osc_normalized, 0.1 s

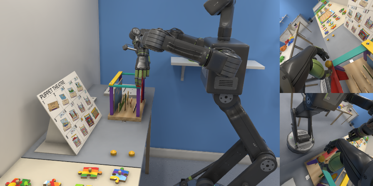R 440 -262 1051, -1 0 -100, -56 83 1, 44, tips 15 18 124, 23 76 125, 6 77 125, -10 41 66, -21 39 60. L 442 9 1028, 1 0 -100, 5 -100 0, 37, tips 15 -21 124, 24 -73 125, 6 -73 125, -10 -40 66, -21 -39 59. Base. Camera 302 1310 1413, 10 -94 -32, -99 -11 2

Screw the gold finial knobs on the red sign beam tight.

[0.000, -0.002, -0.038, 0.000, 0.000, 0.000, 0.09, 0.000, 0.000, 0.000, 0.000, 0.000, 0.000, 0.000, 0.000, 0.000, 0.000, 0.000, 0.000, 0.000, 0.000, 0.000, 0.000, 0.000, 0.000, 0.000, 0.000, 0.000, 0.22, 0.000, 0.000, 0.000, 0.000, 0.000, 0.000, 0.000, 0.000, 0.000, 0.000, 0.000, 0.000, 0.000, 0.000, 0.000, 0.000, 0.000, 0.000]
